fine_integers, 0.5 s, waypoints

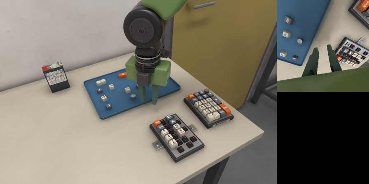R 766 12 43, -1 0 -100, -100 9 1, 27. Base. Camera 655 434 452, 24 -72 -65, -96 -28 -5
76575,1211,4250,21180,-23186,-115,2659,0,0,0

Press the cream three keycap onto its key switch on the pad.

84874,-5048,3373,12494,-28826,35,2659,9,0,-3
